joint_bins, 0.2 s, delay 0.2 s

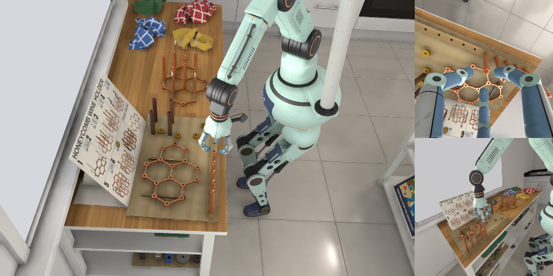R joints -44 28 98 -8 48 -22, 357 355 184, 0 0 -100, 33 95 0, 39, tips 0 -28 147, 24 14 146, -24 14 146. Torso joints 268. Base. Camera 570 1184 1189, -14 -65 -75, -99 15 6

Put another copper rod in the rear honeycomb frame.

128 128 128 128 128 128 70 128 128 128 128 128 128 128 128 128 128 128 128 128
